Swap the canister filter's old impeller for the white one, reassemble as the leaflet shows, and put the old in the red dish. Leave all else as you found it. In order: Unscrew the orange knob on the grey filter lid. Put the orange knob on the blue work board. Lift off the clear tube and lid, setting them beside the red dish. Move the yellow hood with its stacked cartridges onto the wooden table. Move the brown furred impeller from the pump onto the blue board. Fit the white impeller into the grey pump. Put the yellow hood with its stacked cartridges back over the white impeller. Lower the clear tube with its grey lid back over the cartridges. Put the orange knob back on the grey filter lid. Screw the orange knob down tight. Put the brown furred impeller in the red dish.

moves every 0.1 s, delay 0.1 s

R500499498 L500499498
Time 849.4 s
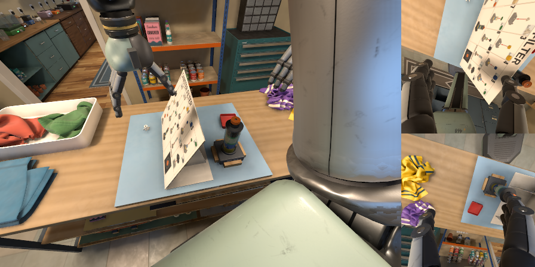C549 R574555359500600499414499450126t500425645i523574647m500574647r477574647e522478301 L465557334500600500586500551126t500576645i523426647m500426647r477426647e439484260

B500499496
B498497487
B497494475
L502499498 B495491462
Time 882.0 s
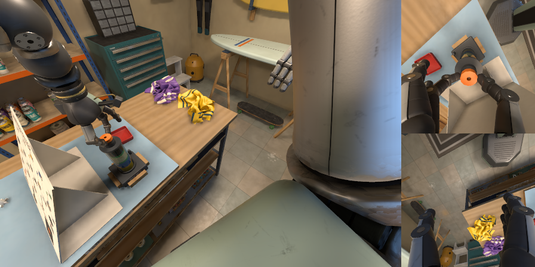C549 R574555359500600499414499450126t500425645i523574647m500574647r477574647e523478301 L428586325500600500518500402030t500526645i523422645m500478646r477421645e402498255

L500500499500559500500t500503500m500496500
L500499498500559500500m500497500e511488496
L500499498500559499500i500497499r500497498
L500499498500559499500i500487493m500498500r500487493e512489496
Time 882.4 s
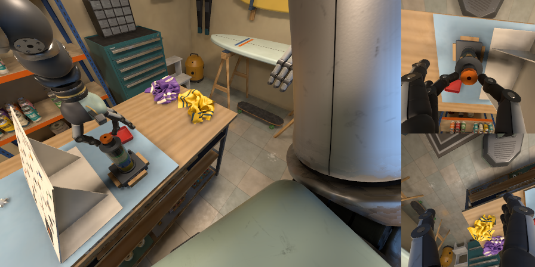C549 R574555359500600499414499450126t500425645i523574647m500574647r477574647e523478301 L428586325500600500429500430036t500528645i523421645m500475646r477421645e406493253

L500500498500559500500i500484491r500483490
L500499498501559500500i500487491r500483489
L500499498501558500500i500489492r500489492e514489497
L500500498500557500500i500491493r500493494
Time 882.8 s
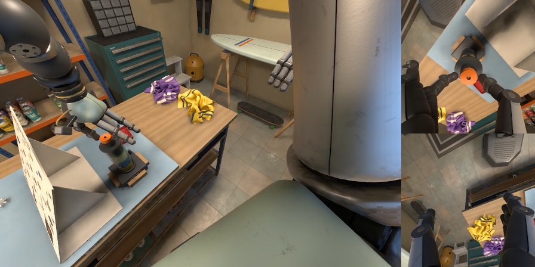C549 R574555359500600499414499450126t500425645i523574647m500574647r477574647e523478301 L428585324500600500400500500038t500529645i523407637m500473646r477405636e411489251

L499499498500556500500i500493494e508496500
L499499499500556500500r500497497e500501501
L499499499500555500500i500499499
L499500499500555500500i500496496e501501502
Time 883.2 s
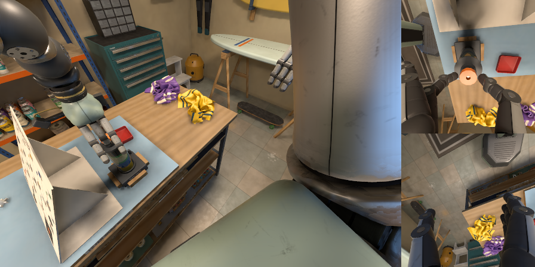C549 R574555359500600499414499450126t500425645i523574647m500574647r477574647e523478301 L428586324500600500442500582038t500529645i523401632m500473646r477399630e415486250

L500499498500555500500i500496496e497503502
L500499498500556499500i500496496
L500499499500556500500e500500501
L500499499500556500500e498503502
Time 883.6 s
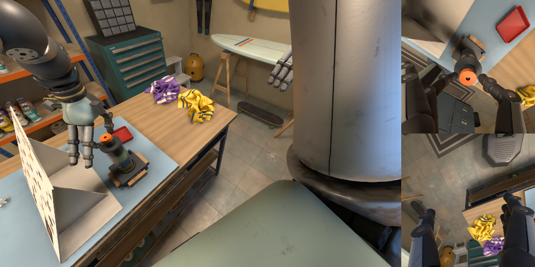C549 R574555359500600499414499450126t500425645i523574647m500574647r477574647e523478301 L427586324500600500511500599038t500529645i523400632m500473646r477398629e415485250

L499500499500556500500e499501502
L499500499500556500500e500500501
L500499498500556500500e499501501
L500499498500556500500e501501501
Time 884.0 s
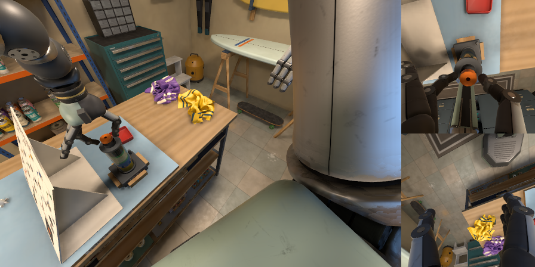C549 R574555359500600499414499450126t500425645i523574647m500574647r477574647e523478301 L427586324500600500587500549038t500529645i523400632m500473646r477398629e415486251

L500499499500555500500e501501501
L500499499500556499500
L500499499500558499500
L500499498500549500500
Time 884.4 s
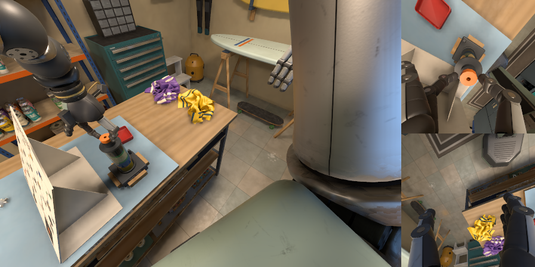C549 R574555359500600499414499450126t500425645i523574647m500574647r477574647e523478301 L427585325500600500595500468038t500529645i523400632m500473646r477398629e416485250

L500499498500527500500
hold
L499500499
hold
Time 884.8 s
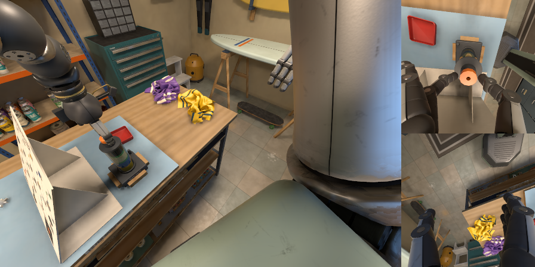C549 R574555359500600499414499450126t500425645i523574647m500574647r477574647e523478301 L427585325500600500578500438038t500529645i523400632m500473646r477398629e419483250

hold
Li500497497m500501500
L500499498501499500500t500496500m500504500
L500499499501496500500m500505500
L500499499500489500500t500496500i500497497m500505500
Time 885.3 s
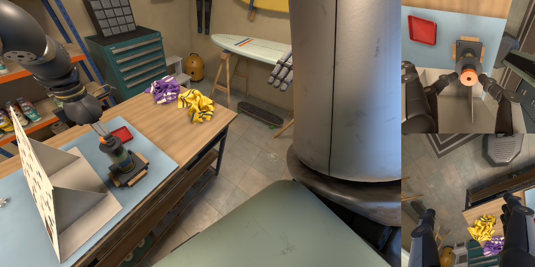C549 R574555359500600499414499450126t500425645i523574647m500574647r477574647e523478301 L427586325500600500579500438038t500529645i523400632m500473646r477398629e419483250

L500500499500471500500t500496500m500505500e484512506
L500499499500452500500t500499500m500502500e471521509
L499499498500443500500t500493498i500498499m500511496r500503503
L499499498500442500500t500487496i500501501m500521492r500506505
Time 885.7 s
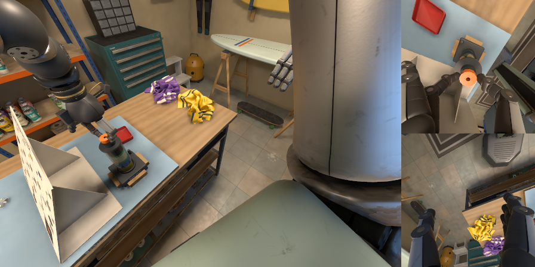C549 R574555359499600499414499450126t500425645i523574647m500574647r477574647e523478301 L427585325500600500597500476030t500525645i523401633m500478647r477398629e412488251

L500499497500442500500t500484494i500505504m500524489r500506505
L501499497500441500500i500507505m500523490r500506505
L501498498500442500500t500483494i500507505m500524490r500506505
L501498498500442500500i500506504r500507505e495509506
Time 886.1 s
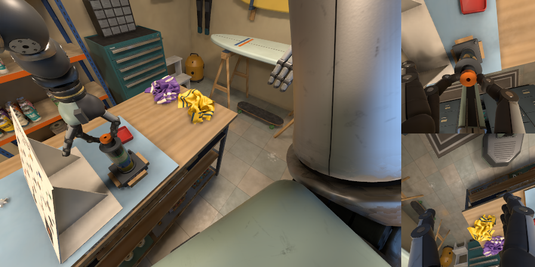C549 R574555359500600499414499450126t500425645i523574647m500574647r477574647e523478301 L427586324500600500581500559027t500524644i523405636m500480646r477403634e406493253

L501498498500441500500i500507504r500507505
L502498499500441500500i500507504e496508506
L502498499500442500500i500507504r500505503e499505505
L502498500500442500500i500507504r500503502e501502504
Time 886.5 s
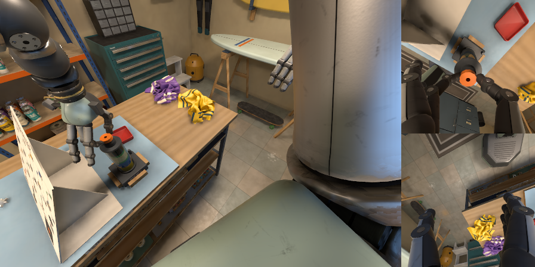C549 R574555359500600499414499450126t500425645i523574647m500574647r477574647e523478301 L427585324500600500506500600027t500524644i523413641m500479646r477411640e402497254

L502498500500441500500e501502503
L502498500500442500500i500504502r500502501e503500502
L501498500500442500500r500501500e502500502
L501498500500441500500e501500502
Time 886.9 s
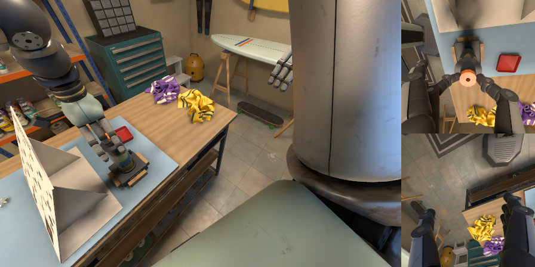C549 R574555359500600499414499450126t500425645i523574647m500574647r477574647e523478301 L428585324500600500428500569027t500524644i523419644m500479646r477414642e402498255

L500499500500441500500i500502500m500525490r500502501e500501502
L499499499500441500500r500504502e502499500
L499498499500441500500e501501501
L500498500500441500500e502500501
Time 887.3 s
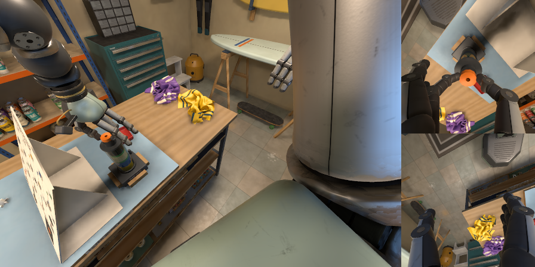C549 R574555359500600499414499450126t500425645i523574647m500574647r477574647e523478301 L428585325500600499401500488027t500524644i523422645m500479646r477416643e402498255

L500499500501442500500r500503501e501501502
L500499500500442501500e501500501
L499499500500442500500e500502502
L499499500500441500500r500502501e501500501
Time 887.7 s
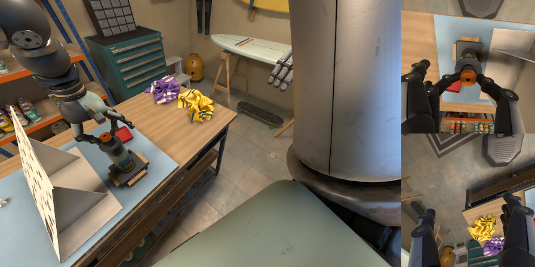C549 R574555359500600499414499450126t500425645i523574647m500574647r477574647e523478301 L428585325500600500445500416027t500524644i523422645m500480646r477421644e403498255

L499500499500441500500
L499499499501445501500e495507504
L499500499501466500500
L499500499500488500500
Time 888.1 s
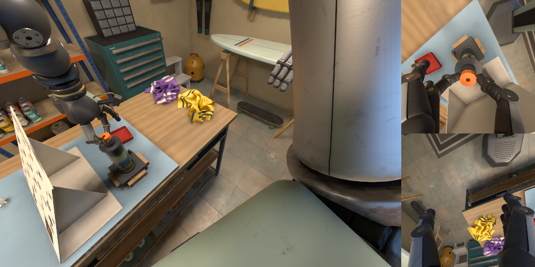C549 R574555359500600499414499450126t500425645i523574647m500574647r477574647e523478301 L427585325500600500528500404027t500524644i523422645m500480646r477422645e401499256

hold
hold
L499494499e504495498
L500489500500502500500e509489497
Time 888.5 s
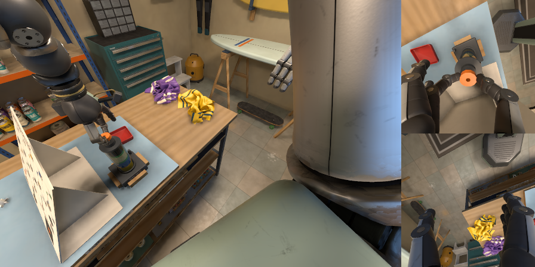C549 R574555359500600499414499450126t500425645i523574647m500574647r477574647e523478301 L427585325500600500538500408027t500524644i523422645m500480646r477422645e401500256

L502487505500509500500e516486500
L506488512500519500500t500486496i500500501m500521492e521489506
L512492525500529500500t500492498i500501501m500513496r500501500e531495517
L516498536500537500500m500512496e537503528
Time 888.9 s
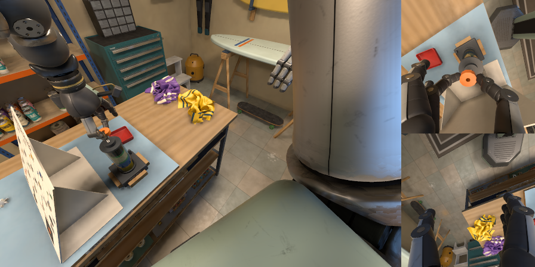C549 R574555359500600499414499450126t500425645i523574647m500574647r477574647e523478301 L429580328500600500525500403027t500524644i523422645m500479646r477422645e407495256

L518509540501541500500t500490497i500501500m500515495
L517520537501543500500t500488497m500518494r500499500
L512532531501543500500t500486496m500520493
L509540525501543500500t500485495i500499500m500522491
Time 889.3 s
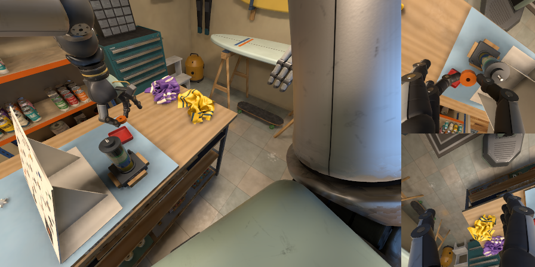C549 R574555359500600499414499450126t500425645i523574647m500574647r477574647e522478301 L435582342500600500475500403027t500524645i523423645m500479646r477424645e422498268

L504546518501541500500t500484494m500525489e508530524
L501548513501539500500e499536522
L497551508501538500500e493539520
L495550505501537500500e491537516
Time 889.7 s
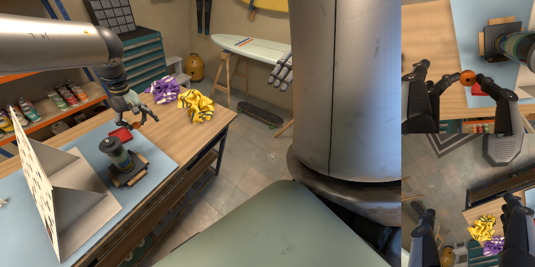C549 R574555359500600499414499450126t500425645i523574647m500574647r477574647e522478300 L438603354500600499418500442027t500523644i523422645m500479646r477422645e426510279

L493549502501537500500e490536513
L491546500501535500500e490536511
L491539498501531500500e491532508
L493529498501525500500e493525505
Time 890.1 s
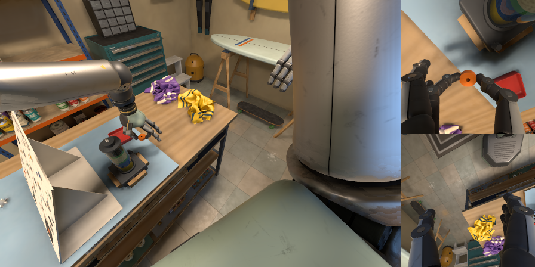C549 R574555359500600499414499450126t500425645i523574647m500574647r477574647e522478300 L435625355500600500400500493026t500523644i523422645m500479646r477422645e422525284

L497518498500515500500e498519504
L499511498e499515503
L500507498t500487496m500521492
L500504498501500500500t500492498i500501500m500514496r500501500
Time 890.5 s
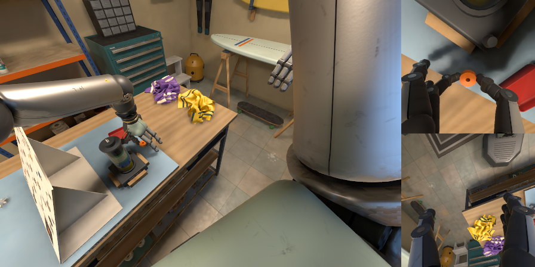C549 R574555359500600499414499450126t500425645i523574647m500574647r477574647e523478300 L433634355500600499402500517026t500523644i523422645m500479646r477422645e420534286

Lt500494498m500511496
L500500498t500492498m500512496
Lt500493498m500511497
Lr500499500
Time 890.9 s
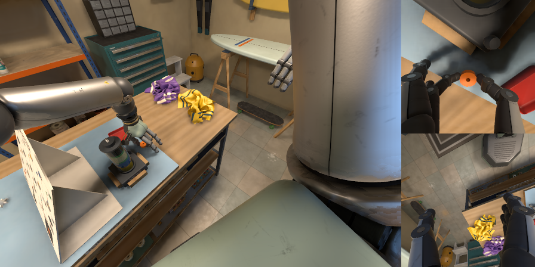C549 R574555359500600499414499450126t500425645i523574647m500574647r477574647e523478300 L433636355500600500402500517028t500524645i523423645m500479646r477423645e419534286

Lt500494498m500509497
Lt500498499m500503499r500501500
L500500498500499500500t500501500m500499500r500501500
hold
Lt500501500
Lt500501500m500499500
L500499499500499500500t500503500m500497500
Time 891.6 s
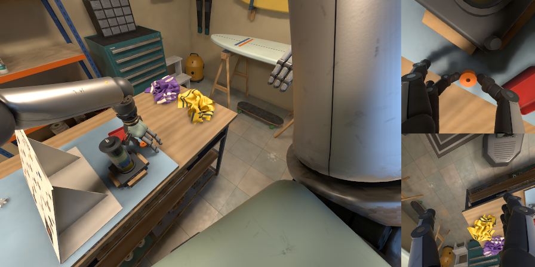C549 R574555359500600499414499450126t500425645i523574647m500574647r477574647e523478300 L433636355500600500401500517031t500526645i523423645m500477646r477424646e419534286

L500495499500500500500t500508500i500491496m500492500r500491496
L500490499500501500500t500510500i500486493m500490500r500483491
L501485498501500500500t500512500i500486492m500488500r500483491
L505483497503498499500t500512500i500487491m500488500r500485490
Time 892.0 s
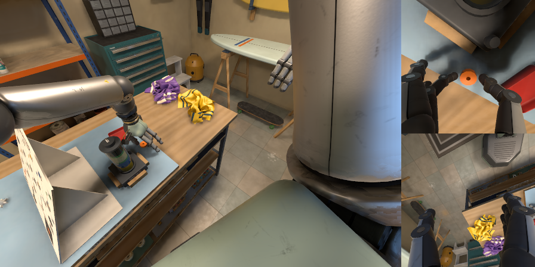C549 R574555359500600499414499450126t500425645i523574647m500574647r477574647e523478300 L434634355500600500401500517043t500532645i523416642m500471647r477416642e420533286

L518483496506493499500t500512500i500487491m500488500r500490492
L532483494509489499500t500512500m500488500r500495496
L542480488511488499500t500513500i500494495m500488500
L545478482512487500500t500513500i500497497m500488500r500496497e492485491
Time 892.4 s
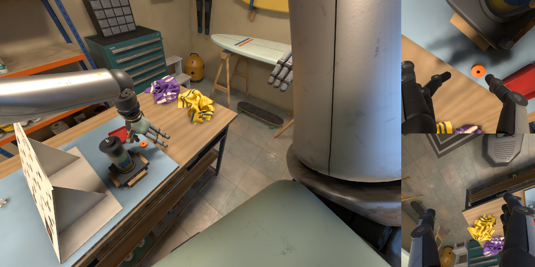C549 R574555359500600499414499450126t500425645i523574647m500574647r477574647e523478300 L439628355501600506400500510066t500543645i523402633m500459647r477403634e416529283

L541477475513486500500t500513500m500488500r500496496e493484491
L534477469513486500500t500510500m500490500e494485491
L523478463513486501500r500496497e494484490
L513480460513486502500r500498498e496482490
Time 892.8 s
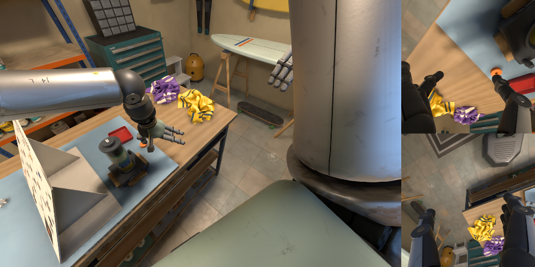C549 R574555359499600499414499450126t500425645i523574647m500574647r477574647e522478300 L457619347497597525401500490095t500557645i523398629m500444647r477401632e412522278

L501481459513486503500r500496496
L493483458513487504500r500498498e505473488
L483485460513487505500e515459483
L474487463513487505500e521456481
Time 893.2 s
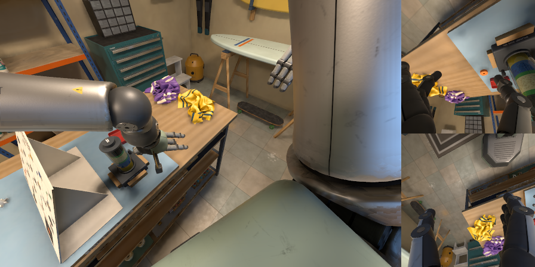C549 R574555359500600499414499450126t500425645i523574647m500574647r477574647e523478301 L461609329485588544405500468103t500561645i523397629m500440647r477398629e412512274

L465489468512487506500e523460481
L459492475511487506500e519474487
L460495485509489506500e513485493
L467498493507492504500e514488494
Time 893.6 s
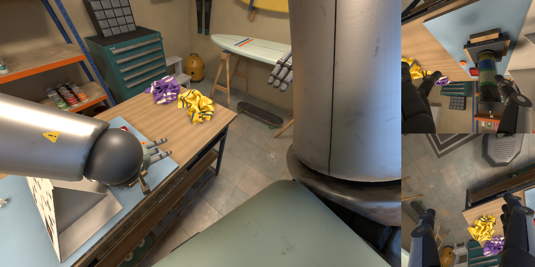C549 R574555359499600499414499450126t500425645i523574647m500574647r477574647e522478301 L446604316468577556413500450104t500561645i523397629m500440647r477397629e420496266

L477500497505495503500e512492497
L487500498502497502500
hold
hold
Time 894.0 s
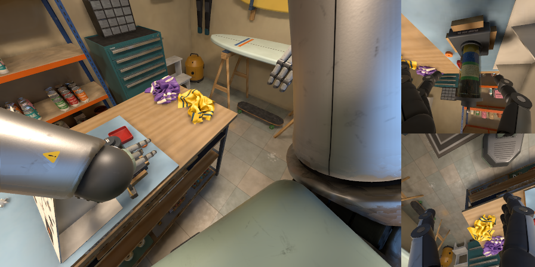C549 R574555359500600499414499450126t500425645i523574647m500574647r477574647e523478301 L436604314460571558418500443104t500561645i523397629m500440647r477397629e425492265

hold
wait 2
L497500503t500496500m500503500
L493501508501500500500t500493500m500506500
L489503513t500490500m500509500
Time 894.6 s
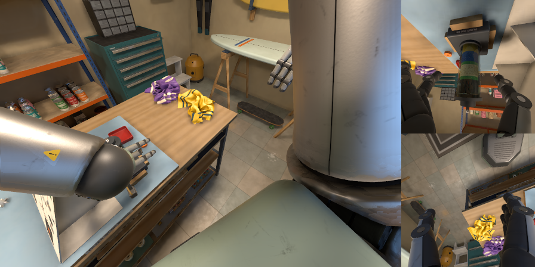C549 R574555359500600499414499450126t500425645i523574647m500574647r477574647e523478301 L436604315460571558418500443104t500561645i523397629m500440647r477397629e424493265

L487504515t500490500m500511500
L489503514m500511500
L492501511t500494500m500511500
L495500507t500495500m500511500
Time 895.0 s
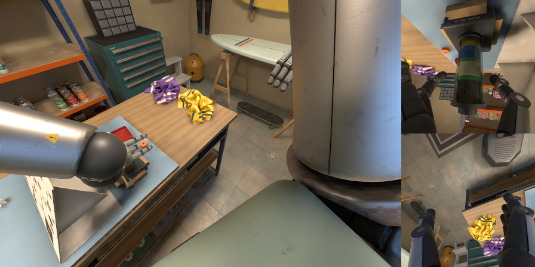C549 R574555359500600499414499450126t500425645i523574647m500574647r477574647e523478301 L431606321460571558418500443081t500551645i523397629m500452647r477397629e419496265

L497500503501501500500t500494500m500512500
Lt500492500m500505500
L499500498500500500500t500491500m500505500
Lt500491500m500504500
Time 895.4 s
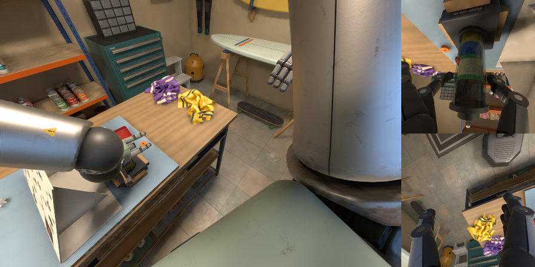C549 R574555359500600499414499450126t500425645i523574647m500574647r477574647e523478301 L429606324460570559418500443063t500545645i523397629m500464647r477397629e416497265

L500499499500499500500t500495500
Lt500499499m500503499
Lt500494499i500503503m500511498r500503503
Lt500488498i500505504m500520495r500506505
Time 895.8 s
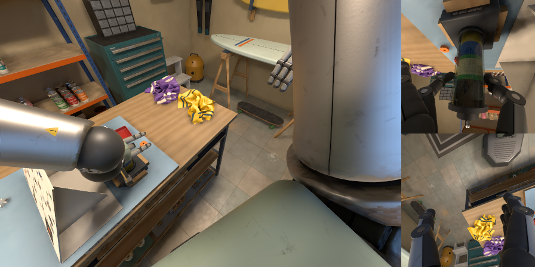C549 R574555359500600499414499450126t500425645i523574647m500574647r477574647e523478301 L429606324459571558418500443056t500540645i523397629m500466647r477397629e417497265

Lt500485498i500506505m500523494r500506505
L500498498t500485497i500506505r500506505
L500494498t500482497i500506505m500523494r500506505
L500488498i500507505r500506505e498492491
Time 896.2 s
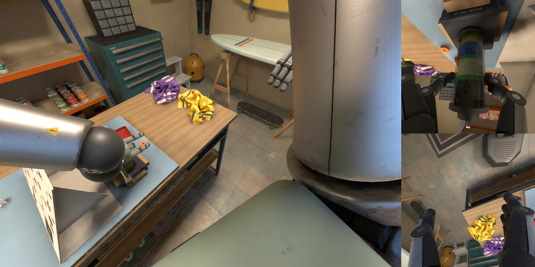C549 R574555359500600499414499450126t500425645i523574647m500574647r477574647e523478301 L429606324459571558418500443053t500539645i523403634m500469646r477403634e417497265

L500477498t500483497i500507504r500507505e496485483
L500467498i500507504m500524493e494481476
L499458498i500507504e492479470
L500453499i500507504r500502501e492479467
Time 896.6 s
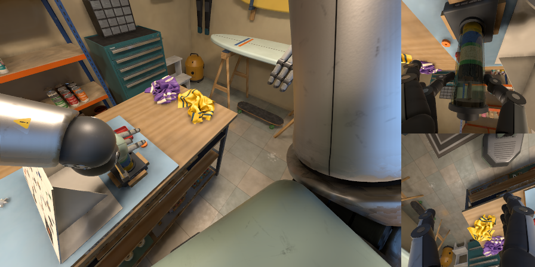C549 R574555359500600499414499450126t500425645i523574647m500574647r477574647e523478301 L429597323460571558418500443053t500539645i523412639m500468646r477410640e416491258

L500451499i500507504r500502501e493480466
L500451499i500507503r500503502e495482466
L500453499r500504502e495485469
L500456499e497488473
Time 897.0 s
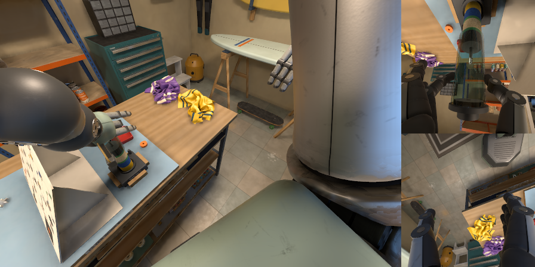C549 R574555359500600499414499450126t500425645i523574647m500574647r477574647e523478301 L429577324460571558418500443053t500539645i523419644m500468646r477413641e414482244

L500464499500500500500e498492480
L499473499r500502501e499495486
L496479505r500503501e499497493
L492483513e498500499
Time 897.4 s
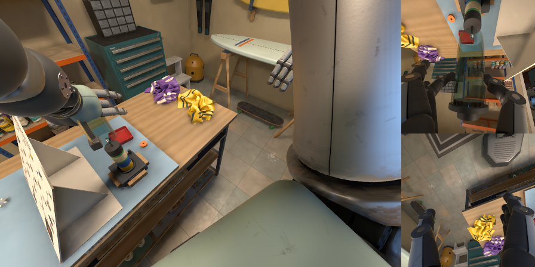C549 R574555359500600499414499450126t500425645i523574647m500574647r477574647e523478301 L429561324460571558418500443053t500539645i523422645m500468646r477417643e413478234

L484486524e496505506
L477489534r500503501e494509513
L472497540e493512520
L471507541e493515524
